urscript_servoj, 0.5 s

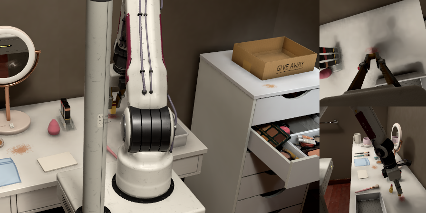R joints 17 36 113 26 12 -39, 564 -140 71, 35 -1 -94, -4 -100 0, 18. Camera -997 538 997, 77 -43 -48, -44 -89 8
servoj([0.2962, 0.6337, 1.9739, 0.4475, 0.2095, -0.6830])
rq_move(223)

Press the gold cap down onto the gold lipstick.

servoj([0.2269, 0.5146, 1.9673, -0.1245, 0.3144, 0.2322])
rq_move(254)
